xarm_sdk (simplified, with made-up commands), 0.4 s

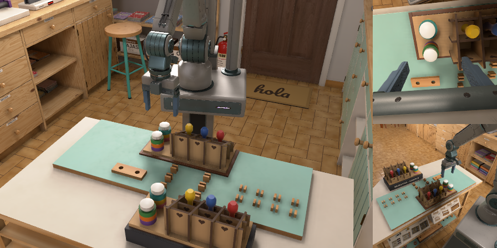R 437 -63 985, 0 0 -100, 23 97 0, 90. Base. Camera 1424 162 1592, -83 -12 -55, -14 99 0
arm.set_servo_cartesian([437.3, -63.2, 985.5, -179.7, 0.2, 166.5])
arm.set_gripper_position(695)
base.move(0.0, 0.0, 0.0)

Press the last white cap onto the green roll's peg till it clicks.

arm.set_servo_cartesian([395.2, -11.7, 1020.9, -179.8, 0.2, 166.5])
